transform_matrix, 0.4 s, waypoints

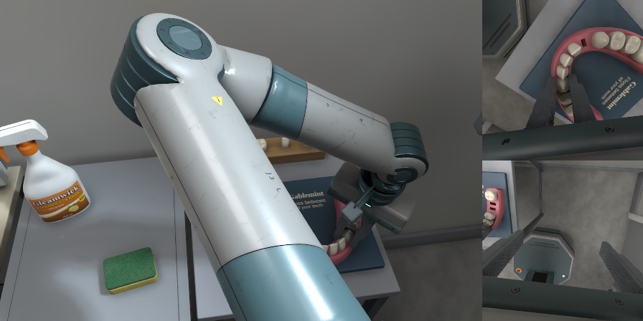R 535 -101 1024, 0 0 -100, 0 -100 0, 128. L 464 154 801, 4 7 -100, 59 80 8, 21. Camera 91 368 1506, 62 -2 -78, -3 -100 0
right matrix: 1.000 0.000 -0.001 0.535 0.000 -1.000 0.000 -0.101 -0.001 0.000 -1.000 1.024; gripper: 0.128
left matrix: -0.804 0.594 0.040 0.464 0.595 0.801 0.067 0.154 0.007 0.078 -0.997 0.801; gripper: 0.021

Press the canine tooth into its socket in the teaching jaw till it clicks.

right matrix: 1.000 0.000 -0.001 0.536 0.000 -1.000 -0.001 -0.100 -0.001 0.001 -1.000 1.024
left matrix: -0.803 0.595 0.036 0.464 0.596 0.800 0.071 0.155 0.013 0.079 -0.997 0.793; gripper: 0.012
